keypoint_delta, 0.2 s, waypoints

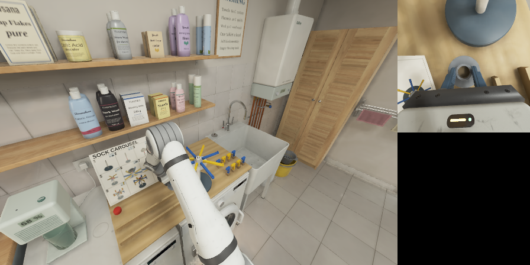R -156 735 596, 39 91 17, 39 0 -92, 38. Base. Camera 1658, 0 52 85, 100 0 0

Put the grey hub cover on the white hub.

R500500499504501491496501510 B500500500
